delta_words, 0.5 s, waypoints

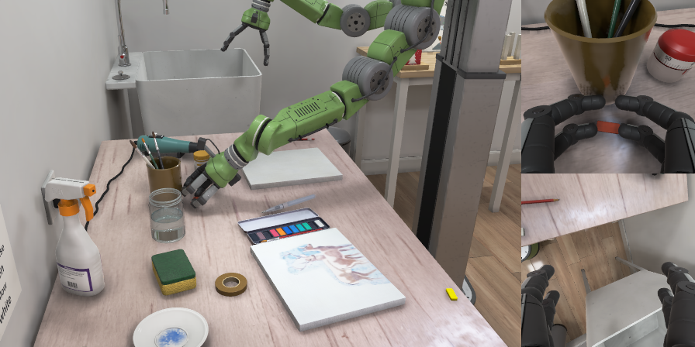R -51 348 1693, -31 95 -9, -95 -30 10, 126, tips 18 -74 147, 18 74 147, -18 74 147, -18 -74 147. L -181 574 1108, -75 65 7, 9 0 100, 10, tips 18 15 131, 18 -11 131, -18 -20 131, -18 20 130. Base. Camera 592, 0 42 91, 100 0 0

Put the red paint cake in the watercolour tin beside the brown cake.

R right 0 L right 0 close 6t500494499i500500500m500500500r500500500
